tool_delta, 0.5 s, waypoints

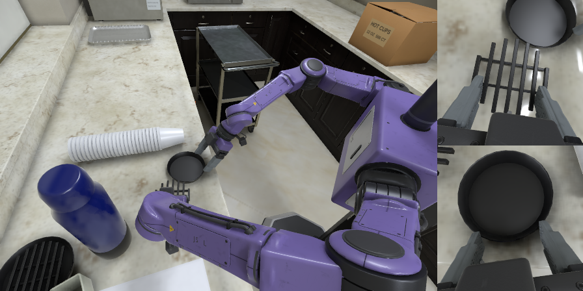R -13 611 484, -52 82 -24, -41 0 91, 77. L -99 577 298, -5 82 57, 100 0 9, 72. Camera 636, 5 74 67, 100 -7 0

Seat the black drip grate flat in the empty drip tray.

R499500502499500500499 L500500500500500500490
